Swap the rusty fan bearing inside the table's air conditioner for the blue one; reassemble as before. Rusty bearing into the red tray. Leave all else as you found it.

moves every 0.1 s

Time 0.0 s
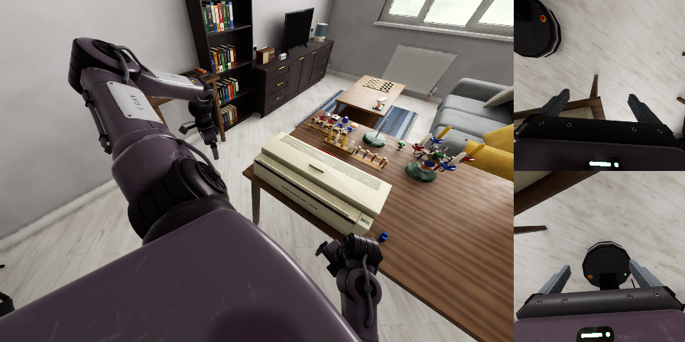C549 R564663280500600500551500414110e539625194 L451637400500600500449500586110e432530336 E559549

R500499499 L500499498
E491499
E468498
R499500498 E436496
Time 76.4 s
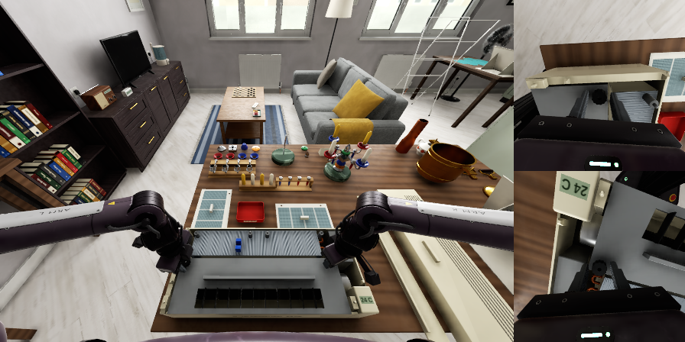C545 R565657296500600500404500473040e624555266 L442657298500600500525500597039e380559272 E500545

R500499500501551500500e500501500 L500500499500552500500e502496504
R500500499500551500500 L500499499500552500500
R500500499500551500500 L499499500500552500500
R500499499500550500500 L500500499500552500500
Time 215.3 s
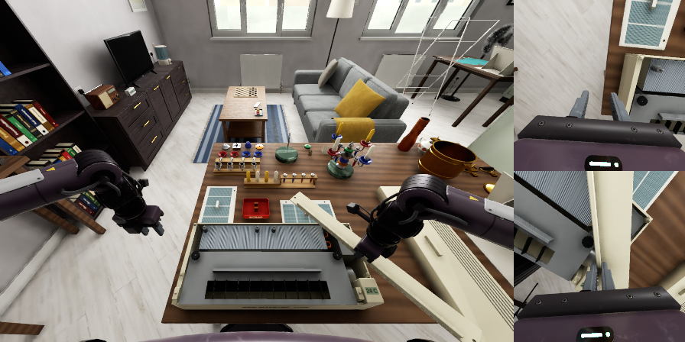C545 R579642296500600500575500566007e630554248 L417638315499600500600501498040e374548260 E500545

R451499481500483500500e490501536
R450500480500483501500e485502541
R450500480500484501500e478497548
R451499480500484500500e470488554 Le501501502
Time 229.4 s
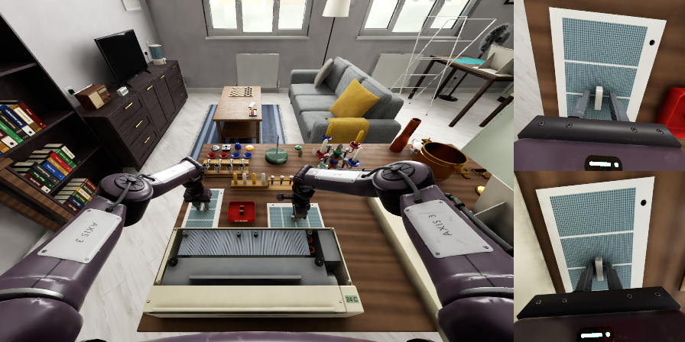C546 R548685353500600500502500600016e577567302 L436685368500600500600500498034e430575303 E500545

hold
hold
hold
hold
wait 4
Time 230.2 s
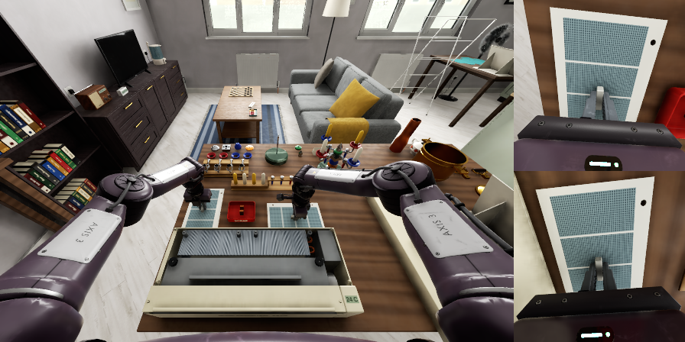C546 R548685353500600500502500600011e577567302 L436685368500600500600500498011e430575303 E500545

L499497496
hold
hold
hold
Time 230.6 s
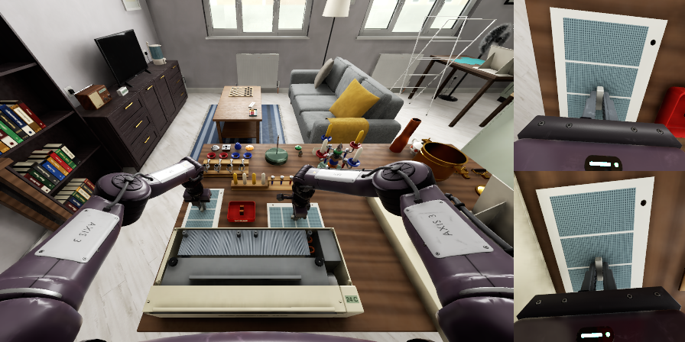C546 R548685353500600500502500600011e577567302 L436685368500600500600500498011e430575303 E500545

R500488498 L501488496
R500475498 L501474496
R500461496 L500459496500499500500
R499451495 L500451495500498500500
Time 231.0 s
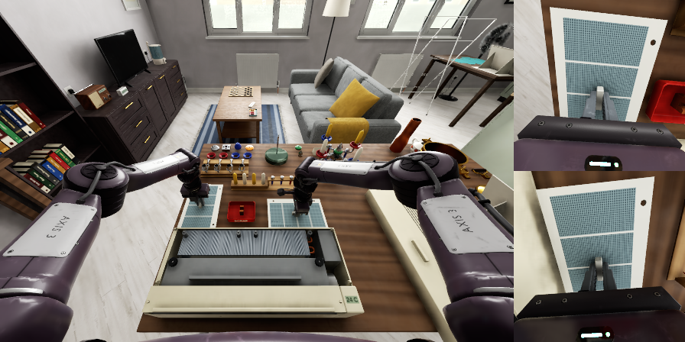C546 R548672352500600500502500600011e582561301 L436672367500600500600500499011e422567303 E500545

R499446494 L501446495
R498447493 L502446493499498500500
R497448489 L503447490499494500500
R494452483 L505451486500490499500
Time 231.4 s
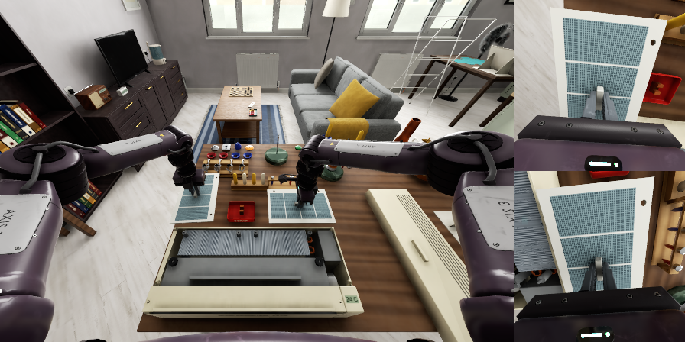C546 R547649349500600500502500600011e590548298 L437649364500600500600500506011e411553300 E500545

R489465470e510480493 L507465479500487500500
R484479457 L509480473499484500500e488487492
R482491451 L510490471499482500500e488490492
R482497450 L510496472500481500500e489494492
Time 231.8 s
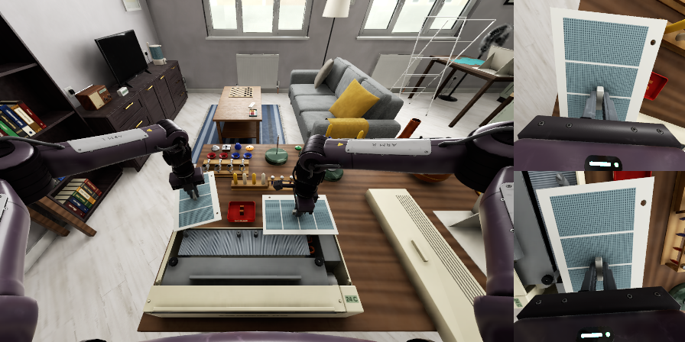C546 R539642331500600501502499600011e596542295 L441641353500600500595500530011e403547296 E500545

R481500450 L510499473500481500500e491497493
R481500450 L510499473500482500500e493495494
R481500450 L510499473500482500500e494498495
R482502452 L510500473500481500500e492501494
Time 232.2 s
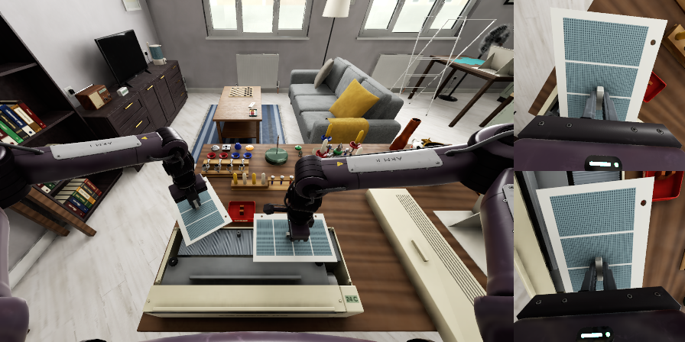C546 R531642310500600500502500600011e596542294 L445641342500600501583500556011e398545292 E500545

R487507464 L510500473499481499500
R492511478 L510499474499482499500
R497509490 L510499474500482500500
L510499474500481500500e498494497
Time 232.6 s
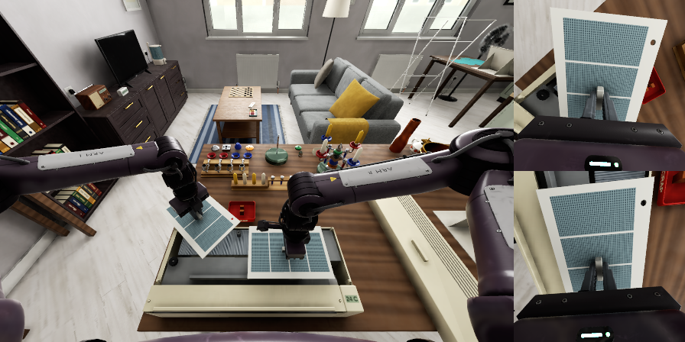C546 R527646302500600500502500600011e594545297 L449641331500600500564499577011e394547289 E500545

L509500473499481500500
L510499474500482500500
R500499499 L510499473500482500500
L509499473500481500500
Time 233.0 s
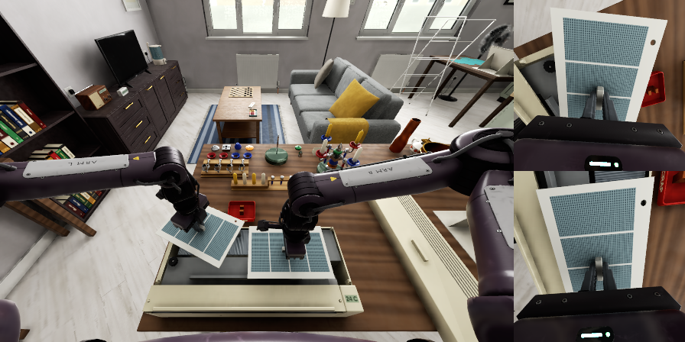C545 R527645302500600500502500600011e594545297 L453641319500600500540500592011e392546287 E500545

R500499499 L509499473500481500500
L510499473499482500500
L511501473499482500500
L510503473500482500500
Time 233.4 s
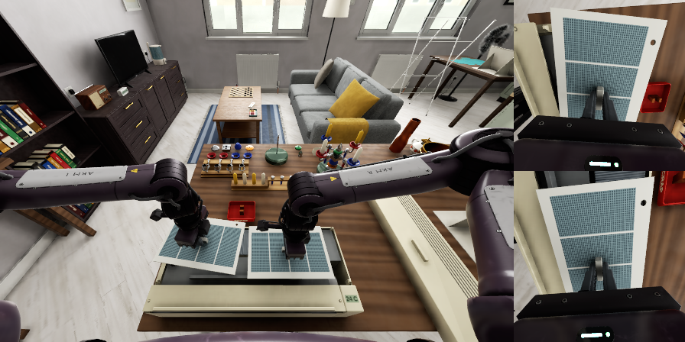C545 R527645302500600500502500600011e594545297 L457642308500600500513500599011e391548286 E500545

L508507479500486500500e503504503
L505510486500491500500e504504504
L503507493
hold
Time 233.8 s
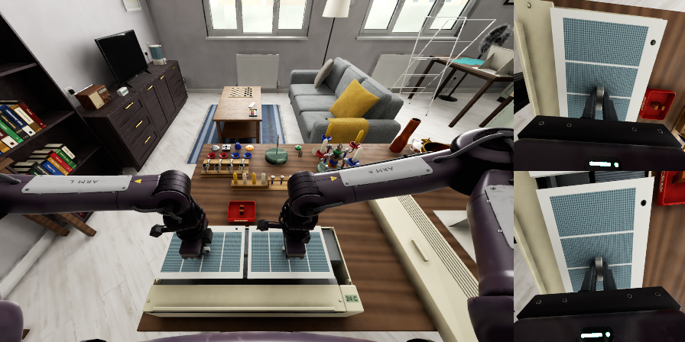C545 R527645302500600500502500600011e594545297 L459645303500600500501500600011e392549287 E500545

hold
L500499499500500500500
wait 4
L501500501
hold
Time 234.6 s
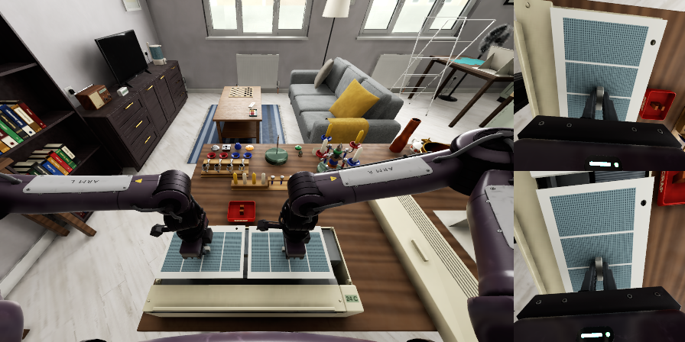C545 R527645302500600500502500600011e594545297 L459645303500600500501500600011e392549287 E500545

hold
hold
R498501499 L502500499
R496502499 L504502499
R497501499 L504501499
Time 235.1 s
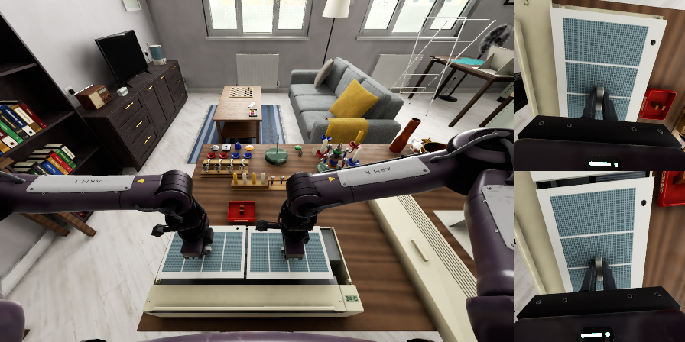C545 R526646302500600500502500600011e593546297 L460645303500600500501500600011e393550288 E500545

R499501499 L502501499
R500505499 L500505499
R500510498 L500509499
R500507498 L500507499
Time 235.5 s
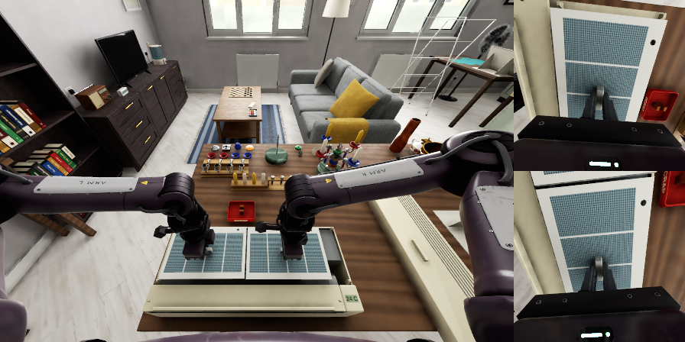C545 R526648302500600500502500600011e592547298 L460648304500600500501500600011e394551289 E500545

R501502499
hold
hold
R500503499 L501503499
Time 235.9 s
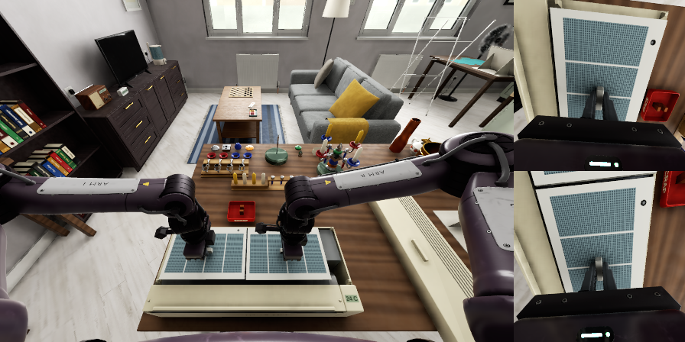C545 R526649302500600500502500600011e592548298 L460649304500600500501500600011e394551289 E500545

R500506499 L501506499
R501508499 L500508499
R501508499 L500508499
R501509499 L500507499
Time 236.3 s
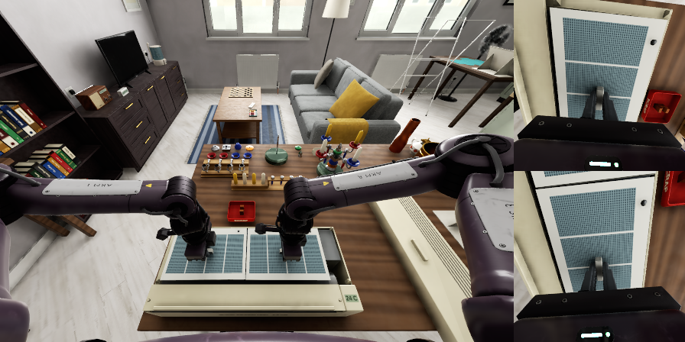C545 R526651303500600500502500600011e592549299 L460651304500600500501500600011e394553290 E500545

R501510499 L500508499
hold
hold
R501505499 L500504499
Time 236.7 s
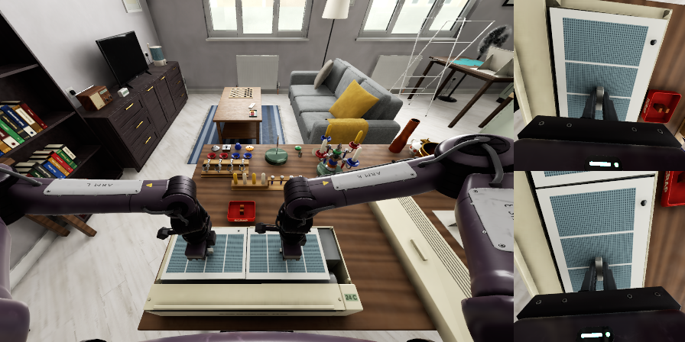C545 R526651304500600500502500600011e592549300 L460651305500600500501500600011e394553291 E500545

R501501499500500500525 L500500499500500500525
R501500499 L500499499
hold
hold
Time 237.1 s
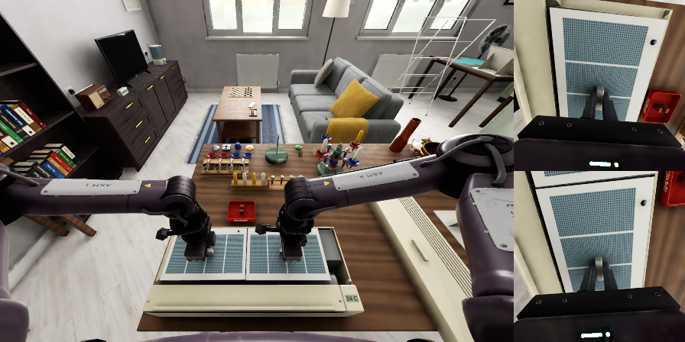C545 R526650302500600500502500600021e592549298 L460650303500600500501500600011e394552289 E500545

hold
hold
hold
R500499499
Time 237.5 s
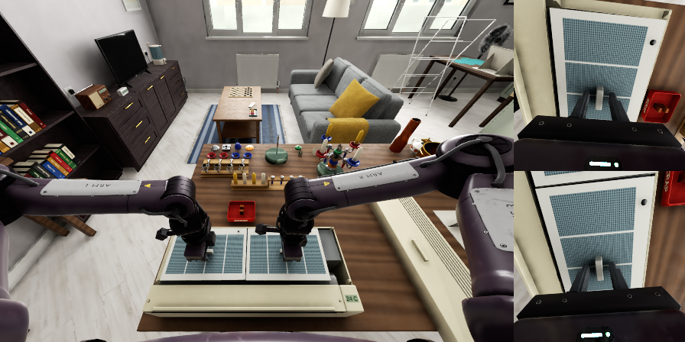C545 R526650302500600500502500600036e592549298 L460650303500600500501500600036e394553289 E500545

R500497499 L501498499
R501488499e501490499 L500490499
R505479499500502500500 L498481500500500500504
R520476500500507500500 L486476502
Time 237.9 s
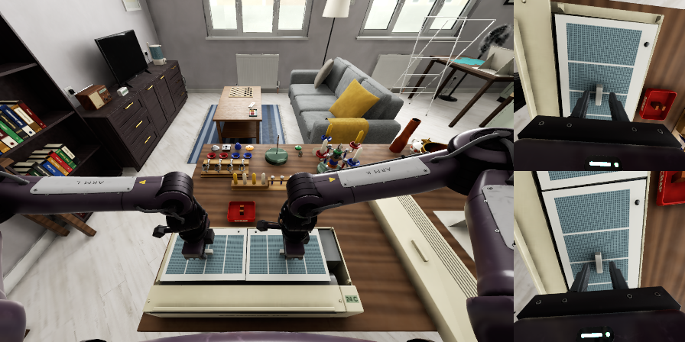C546 R527646302500600500503500600036e593545297 L460646303500600500501500600036e393551288 E500545

R537479501500512500500 L473475505e481481478
R548489502500515500500 L463482507e479481472
R552500503500517500500 L456492509e478492468
R554506503500518500500 L453497510
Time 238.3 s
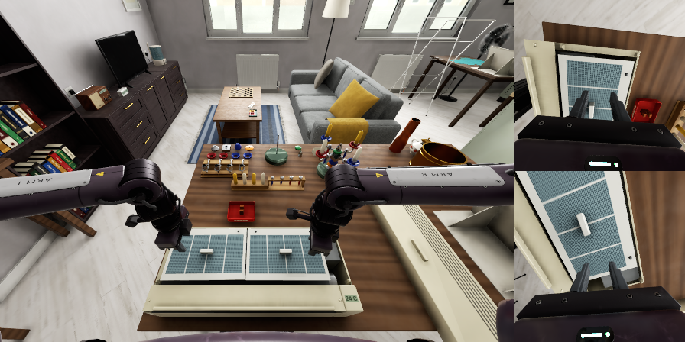C545 R549641304500600500528500596036e611543284 L441639308500600500501500600040e382545276 E500545

R553507504500518500500 L453497510
R553507503500517499500 L453497510
R554508503500517499500e524507461 L455497509
R554508503500518500500e519506463 L465497507
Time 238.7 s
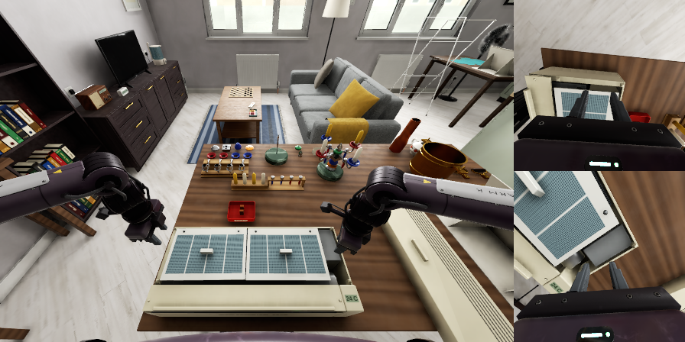C545 R572644305500600500552500585036e625547265 L422637313501600500501500600040e375547262 E500545

R554507503500519500500 L476498504
R554508503500519500500 L488499502
R553509503500518499500 L496500500
R553507503500518499500
